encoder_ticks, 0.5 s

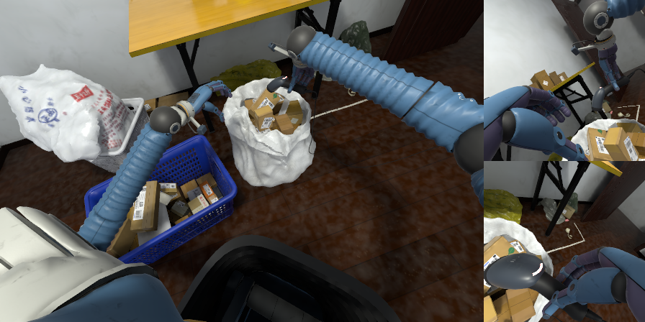R joints 87 3 -78 75 41 -83 90, 854 229 624, -8 22 -97, 95 -28 -14, 31, tips 15 20 145, 23 66 142, 6 66 142, -11 66 138. L joints 1 37 16 133 36 -43 21, 629 412 661, 59 -24 -77, -80 -4 -60, 76, tips 15 5 142, 23 -85 142, 6 -85 142, -10 -86 137. Torso joints 149. Camera 177 43 1162, 44 34 -83, 45 -88 -12
3037,2085,1162,2900,2512,1102,3068,31,15,20,145,23,66,142,6,66,142,-11,66,138,2058,2471,2227,3557,2461,1564,2286,76,15,5,142,23,-85,142,6,-85,142,-10,-86,137,149

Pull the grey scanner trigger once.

3046,2079,1204,2902,2580,1017,3103,15,15,48,143,21,49,136,6,58,139,-11,61,136,2176,2346,2100,3444,2393,1803,2226,72,15,2,142,23,-85,142,6,-85,142,-10,-86,137,148
